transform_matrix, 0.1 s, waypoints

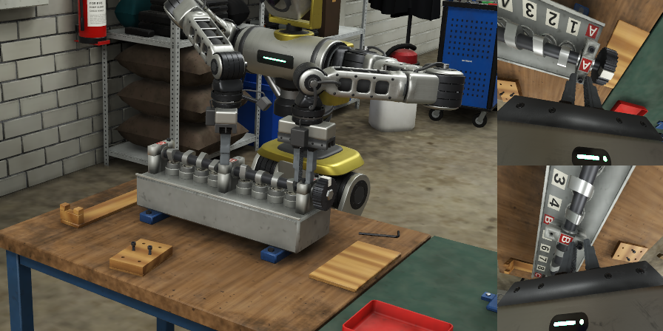R 418 120 180, 0 0 -100, 74 68 0, 15. L 391 323 181, 0 0 -100, -22 98 0, 15. Base. Camera 1694 1295 738, -72 -62 -31, -66 75 4
right matrix: -0.675 0.738 0.001 0.418 0.738 0.675 -0.004 0.120 -0.004 -0.003 -1.000 0.180; gripper: 0.015
left matrix: -0.976 -0.219 0.002 0.391 -0.219 0.976 0.003 0.323 -0.002 0.002 -1.000 0.181; gripper: 0.015
base: 0.000 0.000 0.000

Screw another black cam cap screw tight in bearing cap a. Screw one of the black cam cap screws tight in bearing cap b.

right matrix: -0.988 0.157 0.003 0.418 0.157 0.988 -0.003 0.120 -0.004 -0.002 -1.000 0.181
left matrix: -0.626 -0.780 0.000 0.391 -0.780 0.626 0.003 0.323 -0.003 0.002 -1.000 0.181
